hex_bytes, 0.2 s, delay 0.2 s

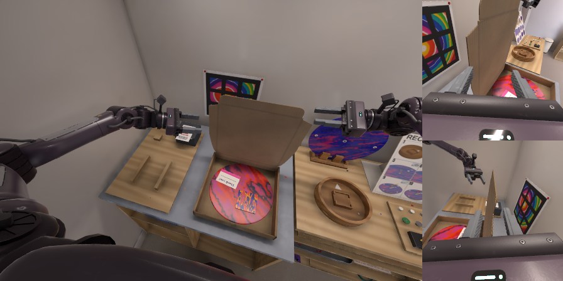R 363 384 443, -93 16 33, 28 -26 92, 38. L -56 472 499, 95 28 15, 17 -2 -99, 70. Base. Head 17 49. Camera 1580, 0 75 66, 100 0 0

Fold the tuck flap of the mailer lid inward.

800800800800800800A6E8597C180987A8F48115D4800800800800800
